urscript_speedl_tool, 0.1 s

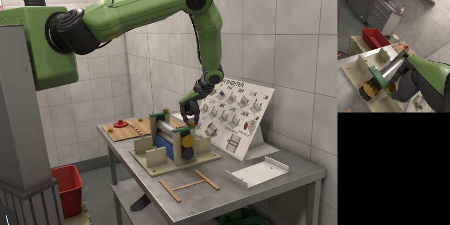R 59 364 1086, 4 100 3, -70 0 72, 5, tips 5 32 123, 18 59 126, 7 44 71, -10 41 62. Base. Camera 533, -2 28 96, 100 6 0

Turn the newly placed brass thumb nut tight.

speedl(in_tool([0.000, 0.000, 0.000, 0.00, 0.00, 0.00]), a=5)
rq_move(227)
set_thumb([-0.028, -0.123, 0.029])
set_index([-0.020, 0.114, 0.033])
set_middle([0.000, 0.000, 0.000])
set_ring([0.000, 0.000, 0.000])
set_base([0.000, 0.000, 0.00])
